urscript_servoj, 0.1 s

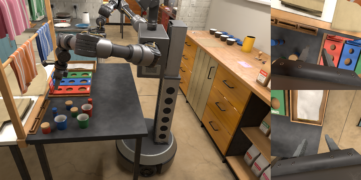R joints 129 40 -114 129 -72 18 -33, 441 -261 167, 10 1 -99, 49 -87 4, 61. L joints 113 36 -115 98 -70 1 -21, 608 295 110, 29 4 -96, 13 -99 0, 42. Torso joints 625. Base. Camera 171 1295 722, -3 -85 -52, -100 0 5
servoj([2.2494, 0.6969, -1.9923, 2.2469, -1.2592, 0.3185, -0.5745]) # right
rq_move(114) # right
servoj([1.9780, 0.6197, -2.0113, 1.7137, -1.2203, 0.0234, -0.3684]) # left
rq_move(158) # left
set_torso([0.625])
set_base([0.000, 0.000, 0.0000])

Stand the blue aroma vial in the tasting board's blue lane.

servoj([2.2489, 0.6966, -1.9928, 2.2469, -1.2592, 0.3175, -0.5744]) # right
servoj([1.9975, 0.7308, -2.0351, 1.7281, -1.2191, 0.0217, -0.4674]) # left
set_base([0.000, 0.000, -0.0001])
